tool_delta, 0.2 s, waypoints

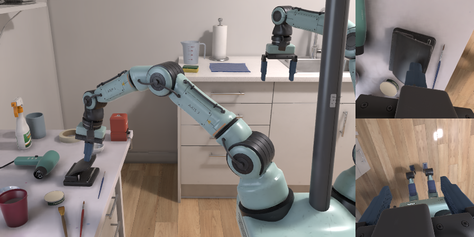R 374 329 1275, 0 100 0, 100 0 -2, 94. L -328 583 1122, -21 98 0, 98 21 -2, 0. Camera 670, 0 36 93, 100 0 0

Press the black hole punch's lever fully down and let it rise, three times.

R500500500 L500507519
